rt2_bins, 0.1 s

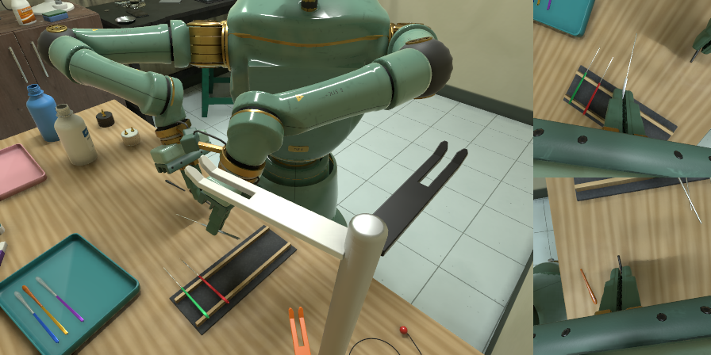R 473 -220 47, 28 29 -91, 79 -61 5, 3. L 595 -164 88, 11 -36 -93, -89 38 -25, 3. Camera 984 -57 534, -76 -3 -65, -4 100 0

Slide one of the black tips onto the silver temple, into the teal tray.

0 138 114 134 116 111 139 255 128 128 128 128 128 128 255
